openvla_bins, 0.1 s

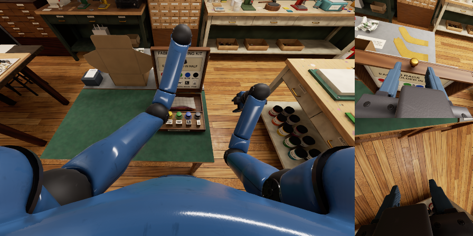R 360 -77 739, 0 17 99, 0 -99 17, 60. L 16 -412 652, 0 -44 90, 100 0 0, 50. Base. Head 0 58. Camera 1551, 0 -53 -85

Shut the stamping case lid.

128 124 122 128 128 128 164 128 128 128 128 128 128 137 128 128 128 128 128
